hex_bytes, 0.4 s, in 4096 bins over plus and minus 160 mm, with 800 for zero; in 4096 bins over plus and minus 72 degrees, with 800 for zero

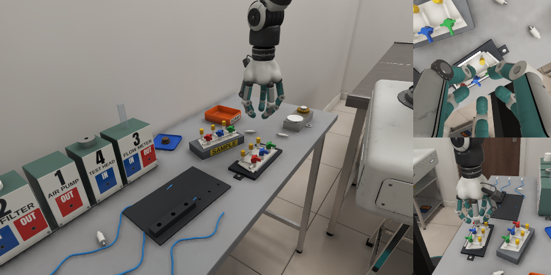R 141 307 700, 0 100 0, 80 0 -60, 40, tips 0 -28 147, 26 -9 146, 17 23 146, -16 22 146, -26 -9 146. Camera 452, -2 49 87, 100 5 0

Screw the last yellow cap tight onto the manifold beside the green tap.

done
